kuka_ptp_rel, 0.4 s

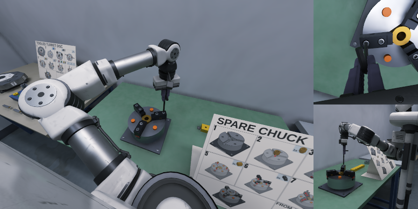R joints -80 112 75 112 64 95 -74, 639 133 267, 0 0 -100, -61 80 0, 8. Torso joints 668. Base. Camera 247 29 613, 67 25 -70, 35 -94 0

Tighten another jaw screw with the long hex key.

PTP_REL {A1 0.69, A2 -1.05, A3 -0.18, A4 -0.13, A5 0.83, A6 0.60, A7 -29.84}
GRIP(0.0)
SET_torso({t1 -1.2})
